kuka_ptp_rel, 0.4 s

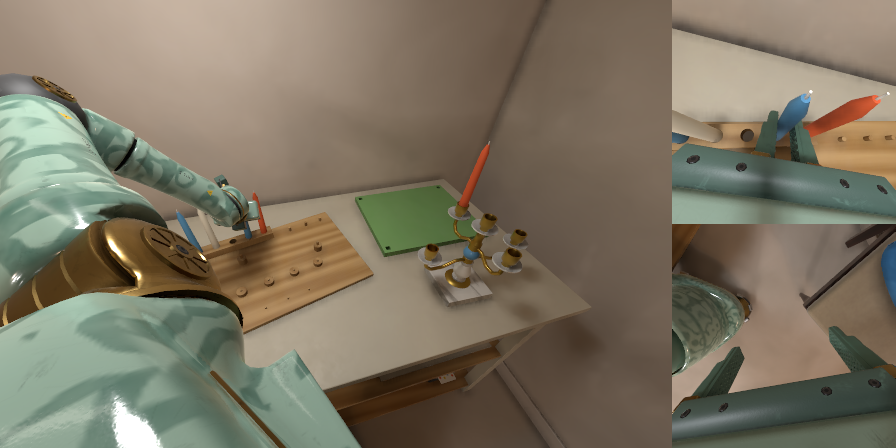R joints -2 8 25 113 139 138 72, 304 -399 772, 0 0 -100, 58 -82 0, 110. L joints 34 108 -79 112 35 -55 -40, 269 688 914, 28 64 -71, 91 -41 -1, 17. Torso joints 346. Base. Head 50 41. Camera 117 65 1390, 48 58 -66, 77 -64 0

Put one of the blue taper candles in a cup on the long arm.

R: PTP_REL {A1 0.00, A2 -0.01, A3 0.06, A4 -0.03, A5 0.05, A6 -0.04, A7 -0.03}
L: PTP_REL {A1 -0.12, A2 1.77, A3 1.26, A4 1.22, A5 1.69, A6 0.17, A7 -1.43}
L: GRIP(11.3)
